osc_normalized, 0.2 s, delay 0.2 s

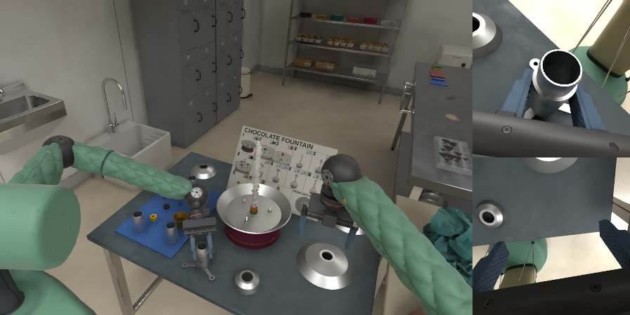R 553 -440 273, 0 0 -100, 0 -100 0, 110. L 535 -82 53, -69 -44 -57, -54 84 0, 42. Base. Camera -77 -417 885, 79 29 -54, 36 -93 3

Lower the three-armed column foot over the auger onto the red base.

[0.000, 0.000, 0.000, 0.000, 0.000, 0.000, -1.00, 0.027, -0.015, 0.257, 0.003, 0.001, 0.093, 0.42, 0.000, 0.000, 0.000]
